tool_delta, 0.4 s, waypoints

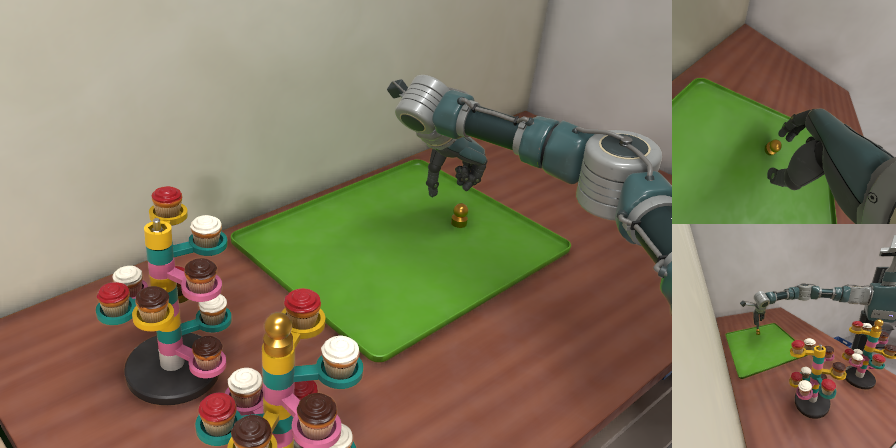R 232 684 1160, -5 100 8, 87 0 49, 52, tips 15 13 125, 24 80 126, 7 80 125, -10 40 66, -22 39 59. Base. Camera 778, 2 56 83, 100 -4 0

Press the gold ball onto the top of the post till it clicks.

R494531521499497509500i500500500m500500500r500500500l500500499 B500500500
